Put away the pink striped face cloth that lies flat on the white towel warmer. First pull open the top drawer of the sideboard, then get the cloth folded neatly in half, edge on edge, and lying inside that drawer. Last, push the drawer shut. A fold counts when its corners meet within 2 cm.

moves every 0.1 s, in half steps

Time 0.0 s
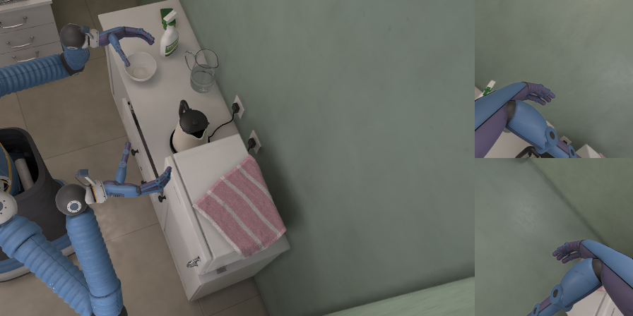C565 R491825383551499586586505449116t515473639i523611642m506611642r489611637e466922281 L475867504584509446446498416116t515527639i523389642m506389642r489389637e394975555

R496496502 L496496500
R500498506502498500500t500503501i500496500m500496500r500496500 L494506500500500502500t500497501i500504500m500504500r500504500
R505504514506494498500t500506502i500493500m500493500r500493500 L492522498498500506500t500494502i500507500m500507500r500507500
R514512525512490497500t500509502i500490500m500490500r500490500 L490546495497498510500t500491502i500510500m500510500r500510500
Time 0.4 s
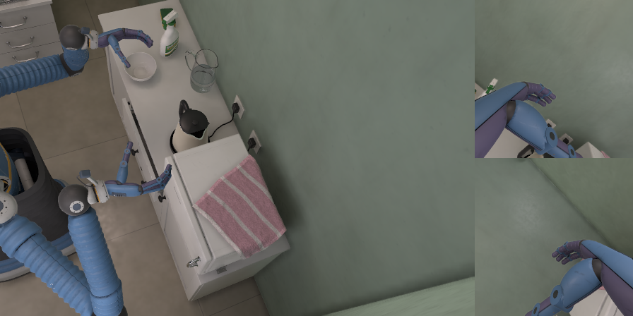C565 R492825384550497587587505451115t515476640i523606642m506607642r489607637e466923281 L475869503584511446446497416115t515523640i523393642m506393642r490393637e394976555

R522518537520484495500t500510501i500490500m500490500r500490500 L485566491497496516500t500490501i500510500m500510500r500510500
R529524544524478495500t500509503i500490500m500490500r500490500 L483586489495496520500t500492503i500510500m500511500r500510500e472542496
R529526546528476494500t500509501i500490500m500490500r500490500 L481596487493496524500t500491501i500510500m500510500r500510500e468546496
R527526546528476494500t500511500i500490500m500489500r500489500 L479602487492496529500t500489500i500511500m500510500r500511500e469546490
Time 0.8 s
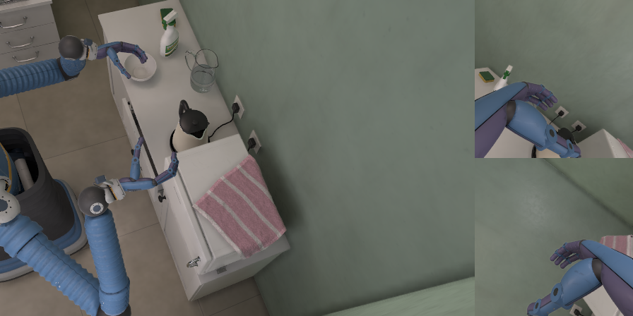C565 R498831394534479592594510467086t515491643i523591642m506592642r490592637e468938286 L471890501583522448451484414085t515509643i523409642m506409642r490408637e388984554

R525526545528474492500t500512500i500490500m500489500r500489500 L481600485492494529500t500495498i500511500m500510500r500511500e473544486
R522524541528474494500t500504500i500489500m500489500r500489500 L481602483492494531500t500497499i500510500m500511500r500511500e475544483
R518520537528474496500t500503500i500489500m500490500r500490500 L483602483490494531500t500495500i500505500m500510500r500505500e473538492
R514516531528474496500t500504498i500489500m500490500r500490500 L483600483490492531500i500505500m500505500r500505500e460512526
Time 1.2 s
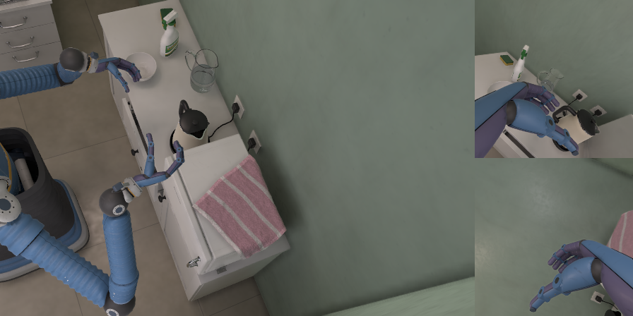C565 R501834401518462591598511485069t515495644i523579642m506579642r490579637e470958298 L468910497579534450458470414072t515507643i523419642m506421642r490419637e383993551

R510514529526472494500t500506499i500495500m500495500r500495500 L483600483490492531500t500492499i500505500m500503500r500504500e446484561
R507510524526472496500t500506500i500495500m500495500r500495500 L481600483492490531500t500495501e440466574
R507508516526472498500t500507501m500496500r500496500 L481602483492490531500t499495501e446460571
R507504510526470498500t500509501r500497500 L483602481492490531500t500498501i500501500e455464559
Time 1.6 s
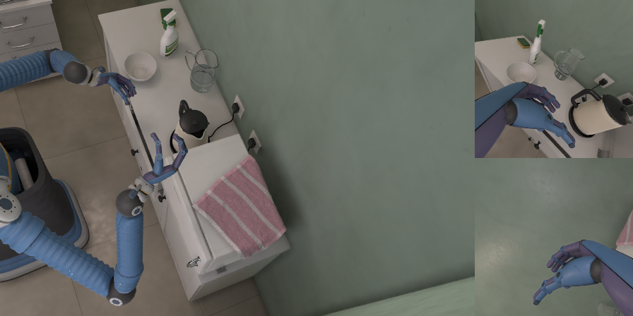C565 R503837406499445584599509507052t515504643i523571642m506571642r490572637e470974310 L465933494574548453473457414058t515497643i523424642m506424642r490423637e371988565

R506500506524470499500t500505501i500499500 L483604481492490531500t500492501i500504499m500503499e469496524
R506494500524470501500t500505500 L483602483492488529500t500498500i500499500m500501500e479528491
R504492496524470501500t500501500i500498500 L483602481492488527500t500497500i500501500m500501500e482548475
R506490492524470503500t500506501i500496499m500498499 L483602483491488525500t500501500i500498501m500499501e482550471
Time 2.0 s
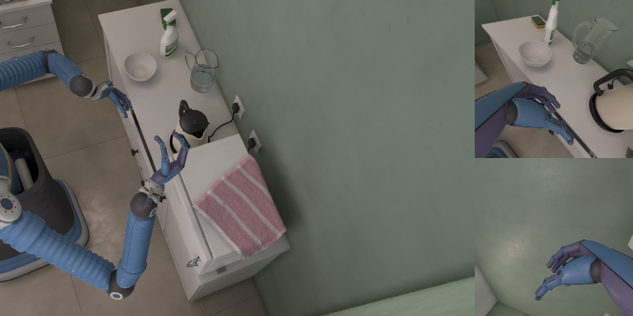C565 R504836405480430568594505533043t515511644i523569642m506570642r490571637e468982317 L461959489567560456492447416052t515492644i523425642m506425642r490423637e366991566

R505484488524470505500t500502500i500501500m501500500 L483604483493488524500t500501500i500499500m500499500e478546475
R507480482522470505500i500502500m500501500 L485604487493488522500e473534484
R509478477522472505500 L489602487493488522500e473532486
R513480475522472507500 L491604488493488522500e471538480
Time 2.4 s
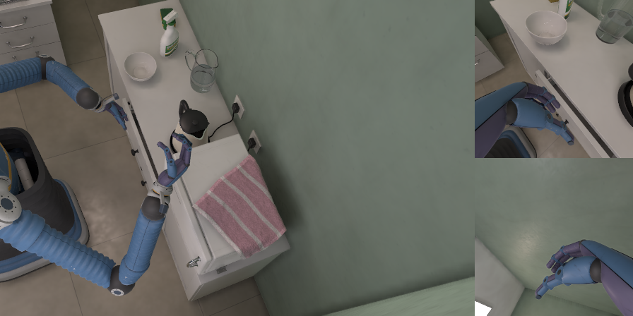C565 R506832399470419550585501553042t515513644i523570642m506570642r490571637e469984321 L458982486560569458509443418054t515493644i523424642m506424642r490423637e360999562

R516480473525472509500 L495606490491488521500e471542476
R518476471525472511500 L500608494491490519500e469542476
R520476471523472511500 L504606496491492519500e471540476
R518476469521472511500 L508600498491494519500e476534475
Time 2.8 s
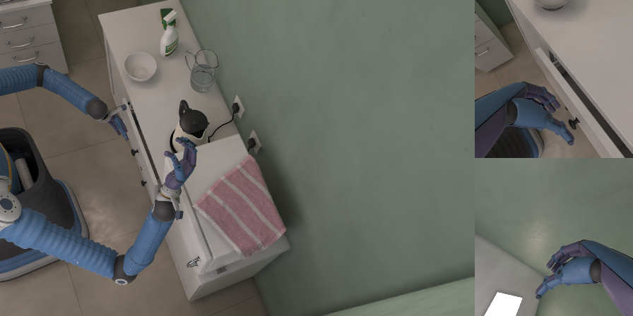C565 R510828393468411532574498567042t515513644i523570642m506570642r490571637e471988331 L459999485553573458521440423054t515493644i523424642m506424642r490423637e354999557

R518478469521476511500 L512590499491496517500e481528479
R515484477517482509500 L510572501493496512500e485520483
R509486483510486505500 L506548502494498508500e491514488
R503488490506492504500 L502524500
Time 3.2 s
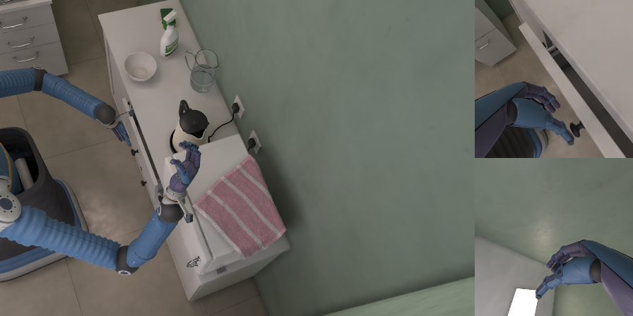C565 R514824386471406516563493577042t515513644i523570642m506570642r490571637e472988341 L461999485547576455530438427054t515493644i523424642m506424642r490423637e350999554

L500508500
L500498500500498500500
hold
hold
L496496502
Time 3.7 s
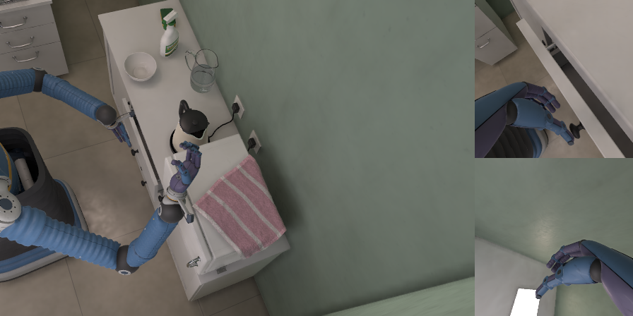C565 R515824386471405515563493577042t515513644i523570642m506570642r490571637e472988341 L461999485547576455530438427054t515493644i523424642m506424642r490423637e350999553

hold
R494494502 L496494502
R492492502 L496492502
R492492502
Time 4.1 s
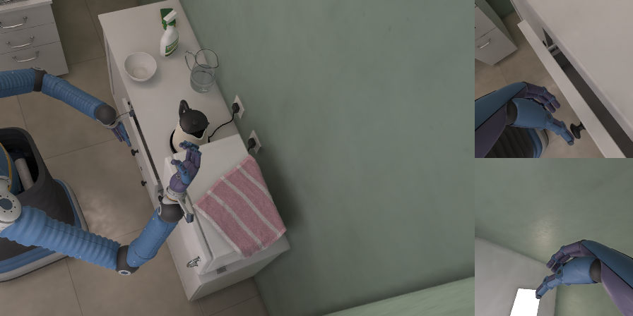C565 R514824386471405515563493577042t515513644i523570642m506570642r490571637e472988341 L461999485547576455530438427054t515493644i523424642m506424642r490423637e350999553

hold
hold
L504504494t500499500i500501500m500501500r500502500
L509514485t500496500i500504500m500504500r500504500
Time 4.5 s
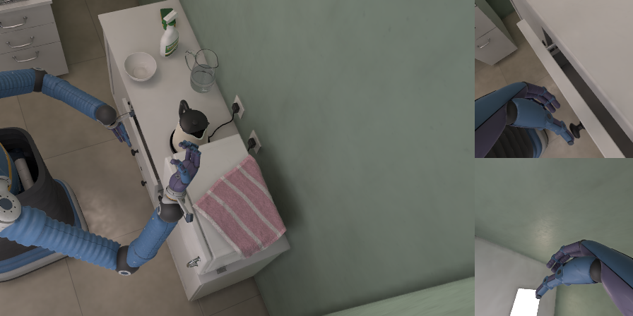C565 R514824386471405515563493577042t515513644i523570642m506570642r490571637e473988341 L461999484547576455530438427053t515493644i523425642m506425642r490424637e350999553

L515522477500502500500t500493501m500502500r500504500
L520526473t499500500i500501500r500501500
L522530473t500499500i500502500m500503500r500503500
L520528473t500497500i500505500m500505500r500505500e517506479
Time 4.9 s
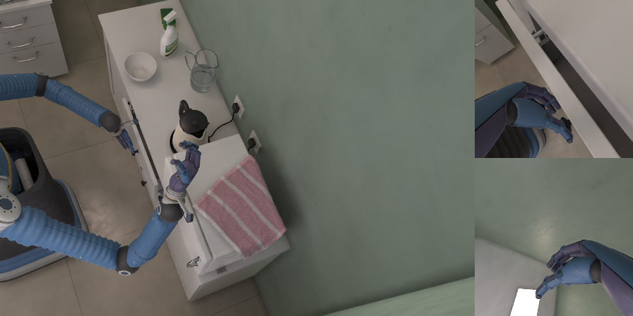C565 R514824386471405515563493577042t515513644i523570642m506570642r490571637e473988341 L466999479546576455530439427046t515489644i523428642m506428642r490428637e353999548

L517524479t500496500r500505500
L513514483t500496500i500505500m500505500r500505500
L506508492t500501500i500505500m500505500r500505500
Li500505500m500505500r500505500
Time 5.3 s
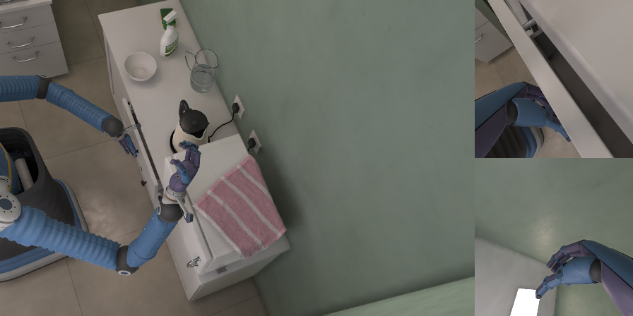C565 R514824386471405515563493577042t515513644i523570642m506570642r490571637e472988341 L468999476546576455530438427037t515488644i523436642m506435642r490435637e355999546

Li500505500m500505500r500505500
Li500505500m500505500r500505500
Li500505500m500499500r500505500
Lt500500499i500505500r500505500
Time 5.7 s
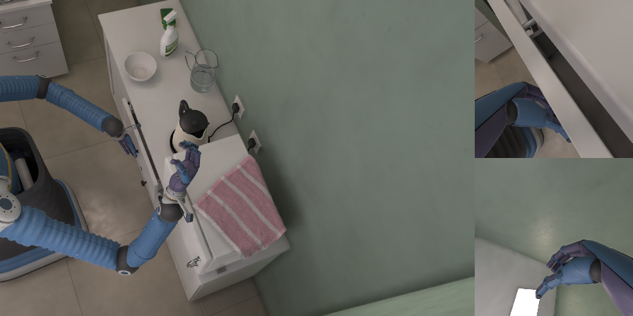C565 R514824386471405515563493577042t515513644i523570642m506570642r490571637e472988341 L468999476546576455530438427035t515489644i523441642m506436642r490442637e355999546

Li500505500r500505500
Li500505500r500505500
Lt500501500i500505500r500505500
Li500506500m500501500r500505500
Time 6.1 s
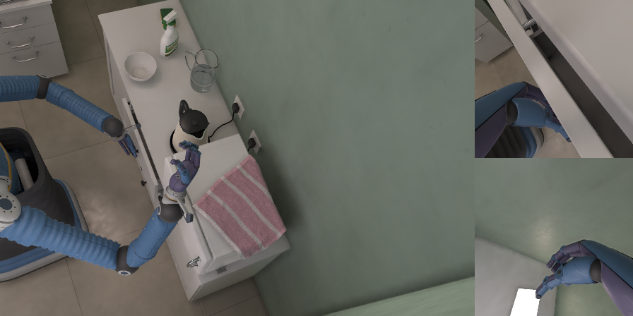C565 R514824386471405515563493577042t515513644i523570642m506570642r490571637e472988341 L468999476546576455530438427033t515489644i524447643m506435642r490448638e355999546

Li500504500r500505500
Lt500491501i499504498m500502499r500498500
hold
L492498496t500491501
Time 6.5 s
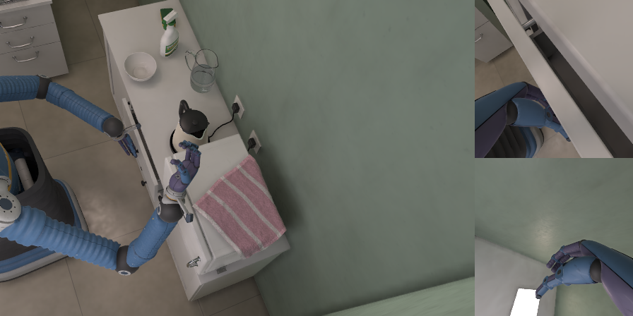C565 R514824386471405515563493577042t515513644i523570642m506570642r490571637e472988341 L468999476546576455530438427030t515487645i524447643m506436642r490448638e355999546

L482498493t500492501i499505498
L465500488t500491501i498506497m500503499
L453500483t500491501
L436500476t500489501i498507497e468512504
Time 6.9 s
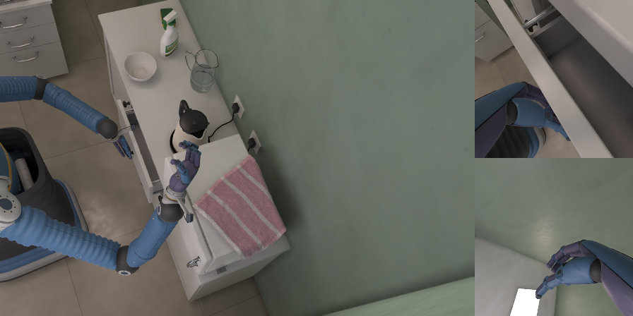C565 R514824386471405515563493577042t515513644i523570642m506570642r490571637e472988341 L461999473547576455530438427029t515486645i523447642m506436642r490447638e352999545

L422500471e460514504
L412500465t500487501i499508497m500503499e454518501
L406500464e450520497
L404500464t501485501m500504499e448518495
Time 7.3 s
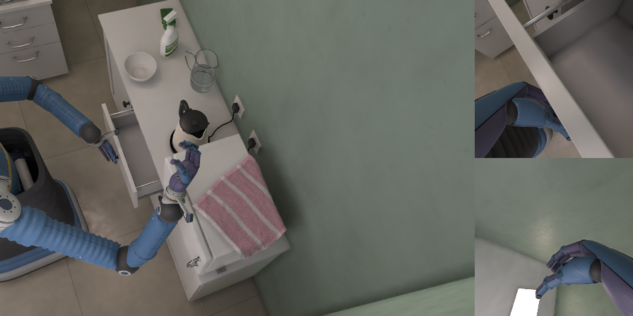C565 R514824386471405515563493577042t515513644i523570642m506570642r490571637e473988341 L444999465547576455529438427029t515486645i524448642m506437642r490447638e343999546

L402500464t501484500i498509496e448518495
L406500466t501482501e450518495
L408500467e452516495
L418500471t500480500i498510495m500504498e458514495
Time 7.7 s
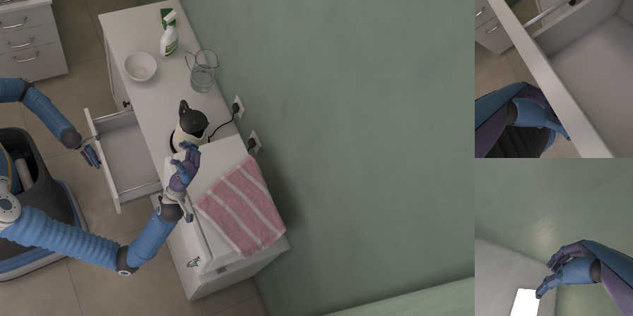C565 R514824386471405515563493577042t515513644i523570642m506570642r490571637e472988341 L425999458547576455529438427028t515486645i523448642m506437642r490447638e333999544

L430500476t500479500
L447500483t501478500i497511495m500505498
L461500490t501476500
L476500495
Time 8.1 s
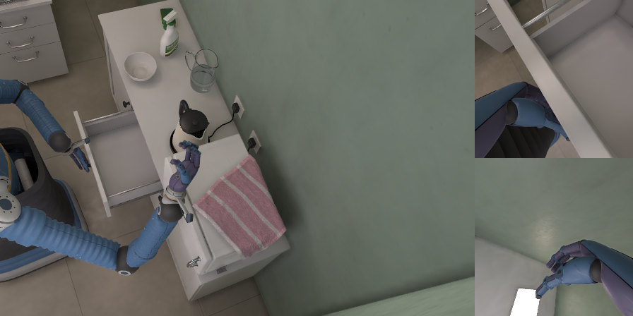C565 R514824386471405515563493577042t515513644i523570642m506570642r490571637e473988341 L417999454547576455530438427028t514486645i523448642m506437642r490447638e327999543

L486500501t502474501i498512495
Lt502473500i498513494m500506497
hold
Lt502471499i497514493m500507497
R496496500 Lt502478500i498511495m500505498
R498496496502498502500 L496498506t500492501i500504499m500502500e501492512
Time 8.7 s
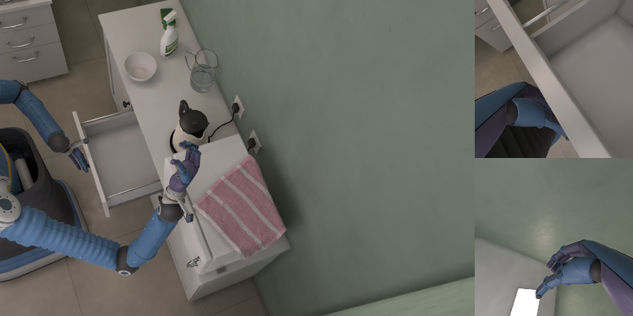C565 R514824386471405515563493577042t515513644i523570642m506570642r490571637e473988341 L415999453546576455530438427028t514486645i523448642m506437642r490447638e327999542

R501496490506494506500 L494498506t500500501i500499500m500499500e501492512
R507496484509492510500 Lt500500501r500499500e501494510
R511496477513488511500 L494496506t500499500i500499500m500499500r500498500
R516498469517486515500 L494494504t500499500i500498500m500498500r500498500
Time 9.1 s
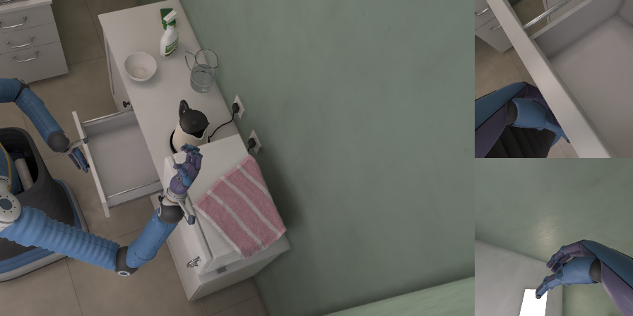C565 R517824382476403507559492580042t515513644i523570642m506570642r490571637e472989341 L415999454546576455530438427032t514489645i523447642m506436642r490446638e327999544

R520500467517484519500 L494494504t500501500i500496500m500496500r500496500
R522504467517482521500 L490492503t501505499i500490500m500493500r500492500e503490514
R522506469517482521500 L486488505t501508498i500484499m500493500r500489500e505484522
R524510473517482521500 L478482507t501505499i500482499m500495500r500489500e502484526
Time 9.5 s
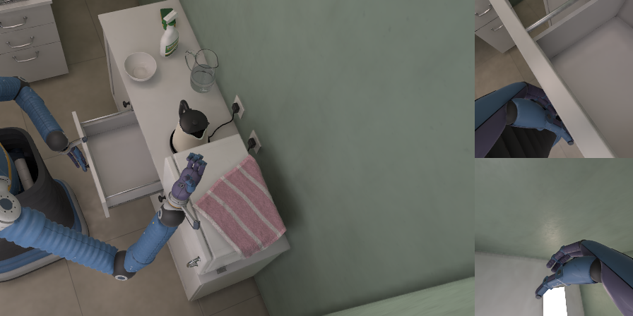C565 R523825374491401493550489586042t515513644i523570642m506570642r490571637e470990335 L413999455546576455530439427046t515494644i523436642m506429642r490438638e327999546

R527512476517484521500 L472478508498502498500t500501500i500489500r500489500e491486523
R529514478517484521500 L480476501496506500500t500498500i500497500e499488516
R529514480517484521500 L493472490492510502500t500497500i500501501e517490511
R533518484515482523500 L501464480488514505500t500497500e534490506
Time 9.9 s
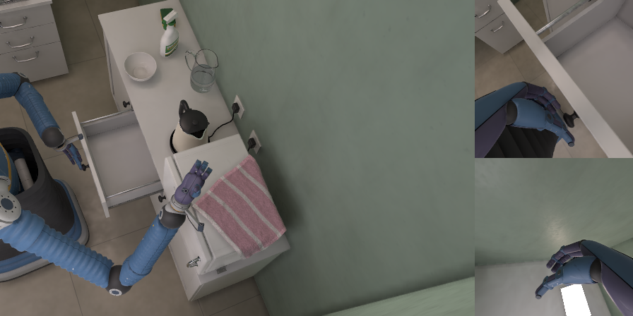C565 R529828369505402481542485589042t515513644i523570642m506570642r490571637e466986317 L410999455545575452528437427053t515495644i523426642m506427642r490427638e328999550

R535518484516484525500 L502454472484520507500t500497500e538494500
R535520488516484525500 L504446468481526509500t500497500e542496492
R536520492514484525500 L506442466479528509500e541498490
R540524498514486525500 L508438465476528507500e545498487
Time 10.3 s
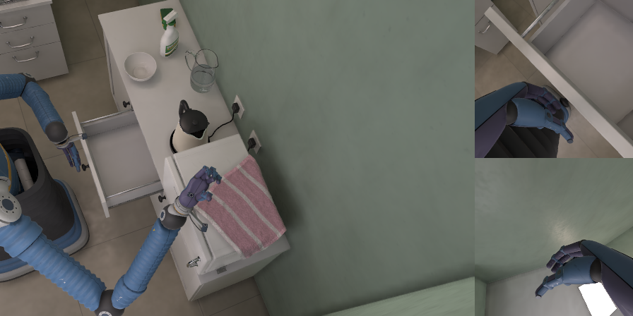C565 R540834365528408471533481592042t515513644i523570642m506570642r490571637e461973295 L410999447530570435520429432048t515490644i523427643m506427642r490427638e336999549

R540522496514488525500 L510434465476530503500t500498500i500503500m500502500r500502500e556480505
R540524498514486525500 L512432465476530501500i500502499m500501500r500503500e570454530
R540522498516486525500 L514426465476530499500t500492501i500505499m500502500e579432549
R540522500516488527500 L518420467478530495500t499499500i500501500m500500501e577432542
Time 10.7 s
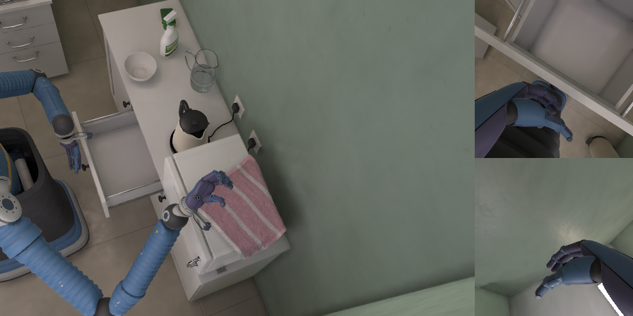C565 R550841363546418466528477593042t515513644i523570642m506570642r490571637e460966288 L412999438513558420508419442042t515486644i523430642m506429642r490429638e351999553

R540524502514490527500 L522414469477530491500m500501500e567454514
R538524500514490527500 L528406470479528487500m500501500e562470494
R538524502516490527500 L535404474481524483500
R538522502516490527500 L539402480487520477500
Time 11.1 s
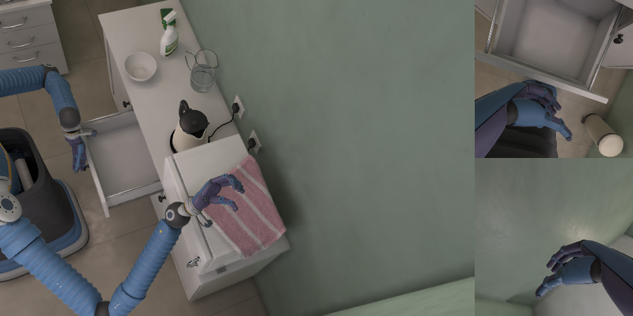C565 R559847363562431462527473592042t515513644i523570642m506570642r490571637e460959284 L417983432502547412492412453042t515487644i523430642m506430642r490430638e365999554

R538524504514492529500 L543404485490516475500
R534520504514492529500 L550402491494512470500
R532520504516492527500 L552404493498508468500
R530522504516494527500 L554406495504504468500
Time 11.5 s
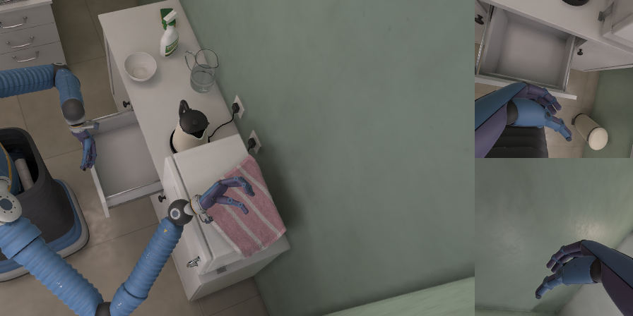C565 R570854363578452459528467590042t515513644i523570642m506570642r490571637e461954283 L428960429501542409468414460042t515487644i523430642m506430642r490430638e379995552

R530520502516494529500 L558408499508502467500
R528518502516494529500 L562408498510500467500
R524518503516496527500 L564412498514498467500
R522516503516496527500 L566414498518498469500
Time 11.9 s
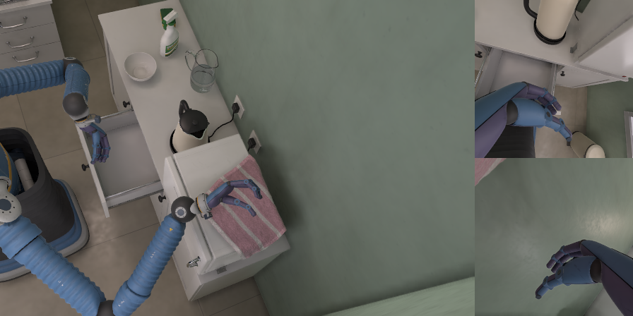C565 R577861363587474457532463587042t515513644i523570642m506570642r490571637e464949284 L442942428510548413449427454042t515487644i523430642m506430642r490430638e395980551

R520516503516496529500 L568416496520496471500
R518514501516496529500 L570418494520496473500
R516514499516496529500 L572420492523496475500
R514514499516498529500 L574422490525496474500
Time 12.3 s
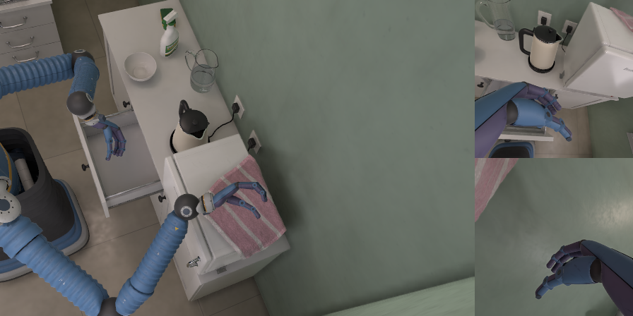C565 R582867363591498458538460584042t515513644i523570642m506570642r490571637e466946286 L458926427522558421437447443042t515487644i523430642m506430642r490430638e409959548

R512510499516498527500 L575422487527496476500
R510510501516498527500 L577426485529496480500
R510510499516498529500 L577428481529496482500
R506510500516498529500 L579430477529496484500
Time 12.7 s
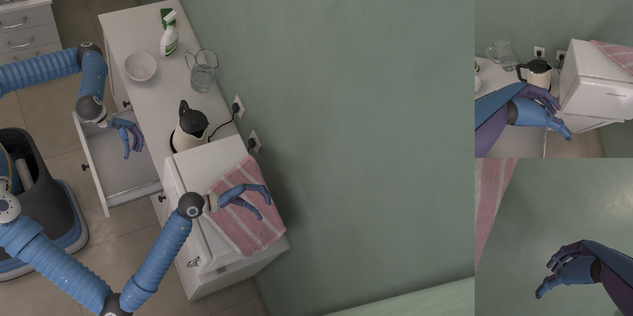C565 R585871363589521460545460580042t515513644i523570642m506570642r490571637e470943290 L476911425533569435432469433042t515487644i523430642m506430642r490430638e419937542

R504510502516498529500 L581432475529496486500e538394458
R504510502514498527500e515486517 L581436473527498488500e533398454
R502508500514498527500 L580440471527500490500e523386457
R502508498514500527500 L582444469527500490500e510356463
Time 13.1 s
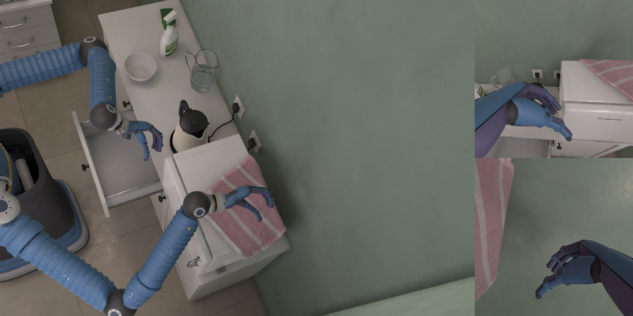C565 R587875363584540464551461577042t515513644i523570642m506570642r490571637e473940293 L492900420539577449431487429042t515487644i523430642m506430642r490430638e426914533

R500504500516500529500e509496513 L584442465528500492500e498326458
R498508502514498529500 L586448465526500494500e497346442
R496506502514498529500 L590452463524500495500e500376426
R498510502514498529500 L592462458522502495500e497382412
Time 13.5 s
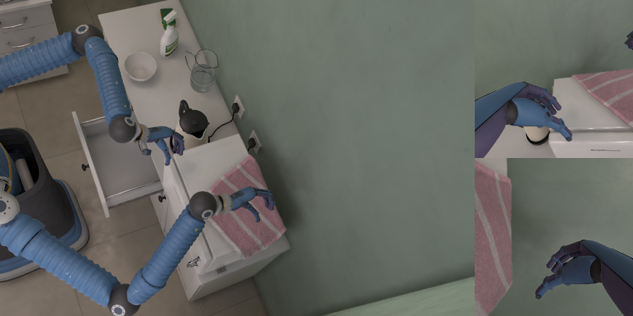C565 R587880363572563471559465573042t515513644i523570642m506570642r490571637e476937297 L513889412542584467431506428042t515487644i523430642m506430642r490430638e425881522

R498508500514500529500 L594466458522502495500e488378403
R496508502514500529500 L594474460520502493500e490396392
R494508504514498527500 L594482462515502491500e504442392
R494508502512498525500 L588496467511502487500e518490405
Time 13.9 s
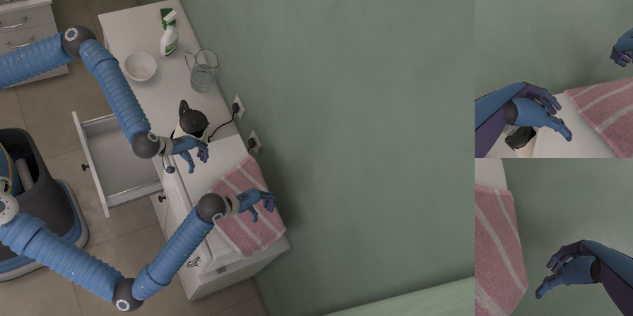C565 R586883364557579479565471570042t515513644i523570642m506570642r490571637e479934302 L534884404545587479430519431042t515487644i523430642m506430642r490430638e423859502

R496506502509500521500 L579510473507500484500e524518424
R496502504507500516500 L557514483503500486500
R496498504505500510500 L535510490501500490500
R494494502502500506500 L516504497
